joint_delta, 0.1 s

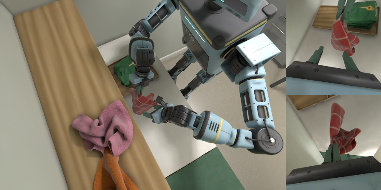R joints 85 -6 -53 88 -135 102 154, 502 120 280, 28 31 -91, -95 -6 -32, 3. L joints 106 68 -89 118 -87 49 -37, 490 226 250, 35 -53 -78, -94 -18 -30, 63. Torso joints 456. Base. Camera 619 393 1044, -16 -31 -94, -90 44 0

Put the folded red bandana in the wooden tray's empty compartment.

R507513509494503498491498 L524465479469512496492500 T498 B491502510
